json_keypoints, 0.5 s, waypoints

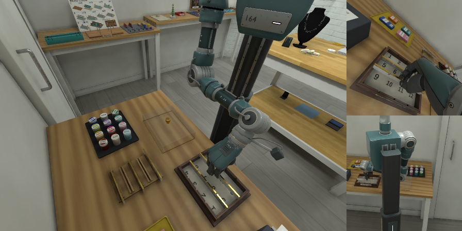R 410 91 54, -2 1 -100, 91 -42 -2, 0, tips 14 40 124, 24 53 126, 6 54 125, -9 40 62, -20 38 55. Base. Camera 735 96 586, -61 -38 -69, -56 83 4
{"arm": {"points": [412.9, 90.2, 174.1, 401.2, 95.0, 54.4, 419.3, 86.6, 53.9], "thumb": [14.2, 39.5, 123.9], "index": [23.6, 53.0, 125.9], "middle": [5.7, 54.0, 125.1], "ring": [-9.4, 40.1, 62.4], "little": [-20.2, 38.0, 54.9]}, "base": [0.0, 0.0, 0.000]}

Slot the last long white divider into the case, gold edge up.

{"arm": {"points": [406.8, 90.9, 171.2, 400.4, 94.8, 51.0, 418.9, 86.4, 51.5], "thumb": [16.0, 52.5, 119.4], "index": [22.0, 45.8, 123.2], "middle": [5.4, 48.2, 122.3], "ring": [-9.5, 40.3, 62.5], "little": [-19.7, 38.0, 54.6]}}
